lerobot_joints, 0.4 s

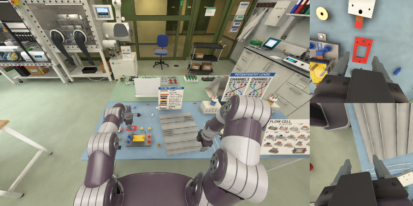R joints 25 12 38 111 0 19 -115, 335 -316 174, 1 0 -100, 100 0 1, 64. L joints 3 68 18 51 0 43 87, 582 216 51, 1 0 -100, 100 0 1, 66. Torso joints 838. Base. Camera 26 -1 868, 72 -1 -69, -1 -100 0
{"right_j1.pos": 25.0, "right_j2.pos": 11.9, "right_j3.pos": 38.2, "right_j4.pos": 110.5, "right_j5.pos": 0.3, "right_j6.pos": 18.9, "right_j7.pos": -115.3, "right_grip.pos": 68, "left_j1.pos": 3.1, "left_j2.pos": 67.6, "left_j3.pos": 18.2, "left_j4.pos": 50.7, "left_j5.pos": 0.1, "left_j6.pos": 42.8, "left_j7.pos": 86.9, "left_grip.pos": 71, "t1.pos": 837.8, "forward.pos": 0.0, "left.pos": 0.0, "turn_left.pos": 0.0}

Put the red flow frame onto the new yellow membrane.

{"right_j1.pos": 25.0, "right_j2.pos": 11.9, "right_j3.pos": 38.2, "right_j4.pos": 110.5, "right_j5.pos": 0.3, "right_j6.pos": 18.9, "right_j7.pos": -115.4, "right_grip.pos": 68, "left_j1.pos": 3.1, "left_j2.pos": 73.0, "left_j3.pos": 17.2, "left_j4.pos": 47.0, "left_j5.pos": 0.1, "left_j6.pos": 42.1, "left_j7.pos": 86.9, "left_grip.pos": 71, "t1.pos": 837.8, "forward.pos": 0.0, "left.pos": -0.1, "turn_left.pos": 0.0}
